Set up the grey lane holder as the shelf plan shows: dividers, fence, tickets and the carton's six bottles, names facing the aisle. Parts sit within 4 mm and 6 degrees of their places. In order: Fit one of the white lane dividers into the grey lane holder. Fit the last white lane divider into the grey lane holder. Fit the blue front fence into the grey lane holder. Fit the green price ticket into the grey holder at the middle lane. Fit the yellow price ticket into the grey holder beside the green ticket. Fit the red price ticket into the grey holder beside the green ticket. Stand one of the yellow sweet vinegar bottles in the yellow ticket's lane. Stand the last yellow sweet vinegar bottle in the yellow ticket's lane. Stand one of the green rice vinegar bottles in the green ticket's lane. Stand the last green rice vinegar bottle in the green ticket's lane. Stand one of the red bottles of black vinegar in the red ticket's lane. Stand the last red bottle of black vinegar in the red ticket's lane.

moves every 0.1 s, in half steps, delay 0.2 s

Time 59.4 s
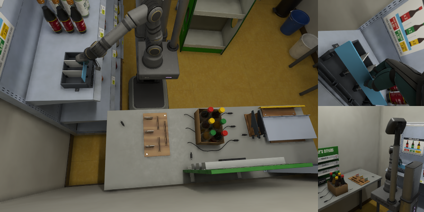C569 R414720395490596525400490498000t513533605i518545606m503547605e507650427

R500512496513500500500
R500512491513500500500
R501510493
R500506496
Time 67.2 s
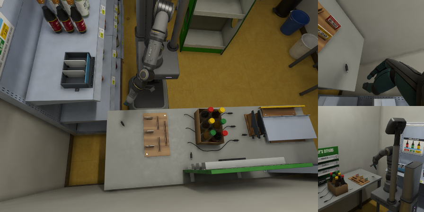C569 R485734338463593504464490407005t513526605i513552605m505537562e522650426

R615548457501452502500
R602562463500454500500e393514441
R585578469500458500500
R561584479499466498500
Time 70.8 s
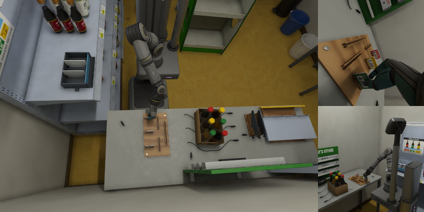C569 R510762329463592489505490401000t513534605i514545606m505537560e490662401

R500478500
R497454499499502498500
R492426502499512498500
R482408504501524497500
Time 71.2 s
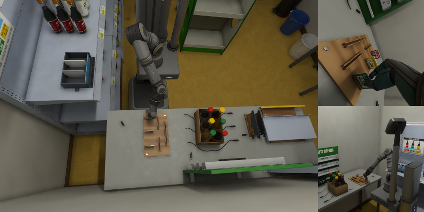C569 R510761328463592489505490401000t513534605i514545606m505537560e492660403

R458402514501536497500
R430406525501544497500
R404424536501548497500
R388442544498550496500
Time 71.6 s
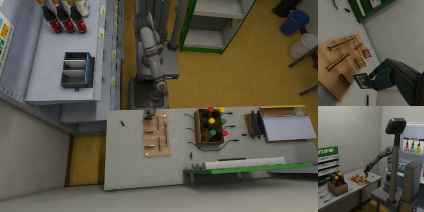C569 R506746330463593494492491401000t513534605i514545606m505537560e505652417

R379456553498550496500
R375462559498552496500
R376464565498552496500
R378466569498552496500
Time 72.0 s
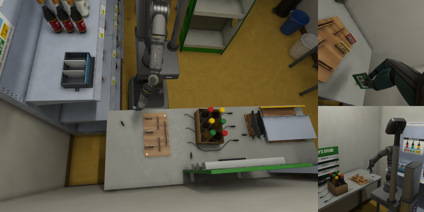C569 R488737338464593504464490407000t513534605i514545606m505537560e521650426

R380466572499552498500
R381466576499552498500
R384466581499552498500
R386466585499550498500
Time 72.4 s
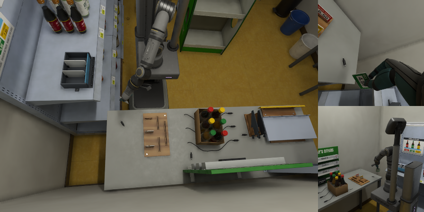C569 R465730351470594514436490424000t513534605i514545606m505537560e524650428

R390466589499550498500
R394466592497550499500
R397466595497552499500
R401466598498552501500
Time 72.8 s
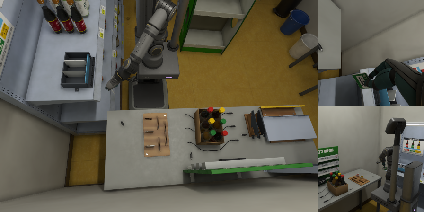C569 R449725364475595520419491443000t513534605i514545606m505537560e524650428

R404468600498552501500
R409472600498550501500
R418484596497546499500
R430500585498540501500
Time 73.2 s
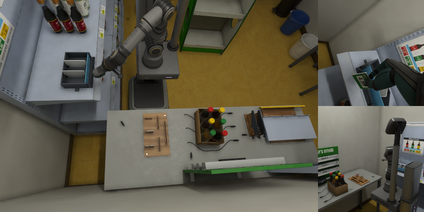C569 R431719382483595525404491472000t513534605i514545606m505537560e520650428

R452520561500532500500
R473536536500524500500
R487532515
hold
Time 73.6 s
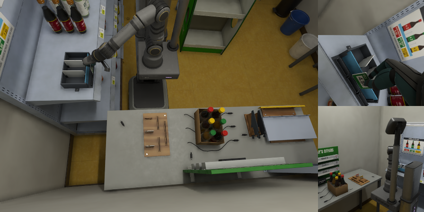C569 R422720394489596527401491491000t513534605i514545606m505537560e514650427

hold
hold
hold
hold
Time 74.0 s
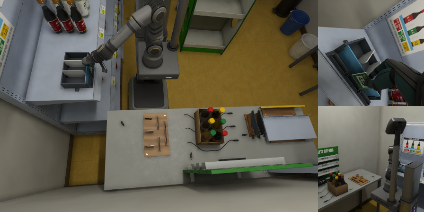C569 R421724395490596527401491495000t513534605i514545606m505537560e512650427

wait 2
R499508498501506502500
R497516499502510504500
R497520499
R497520499
R498514501
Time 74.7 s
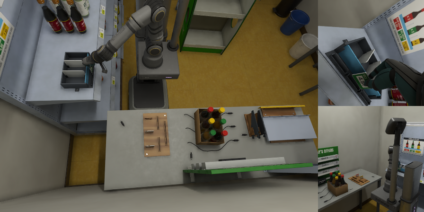C569 R421726395490595528401489499000t513534605i514545606m505537560e510650427

hold
R498506496512500501500
R498508492521500501500
R497510490521500501500
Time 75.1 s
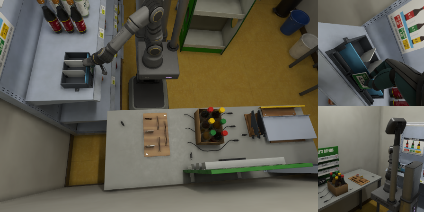C569 R421728395489595529401489499000t513534605i514545606m505537560e508650426

R498514492
R499514494
R500514496
R499510498
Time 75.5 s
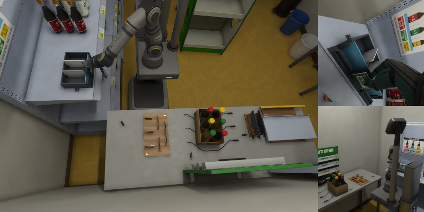C569 R421729394489592537401489498000t513534605i514545606m505537560e504651425

R497506499
hold
hold
hold
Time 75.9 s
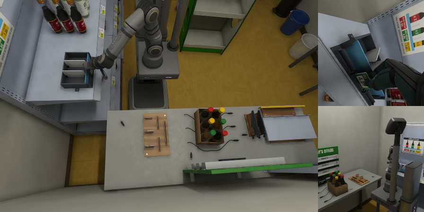C569 R420731394489592538401489498000t513534605i514545606m505537560e503651425

Rt500502499i500498499
Rt500501500i500499500
Rt500499500i500501500
Rt500499500i500501500
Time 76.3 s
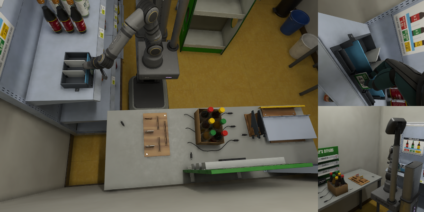C569 R420731394489592538401489498000t512534605i514546606m505537560e503651425

Rt500498500i500502500
Rt500497500i499503500
Rt500494500i499506500
Rm500500502
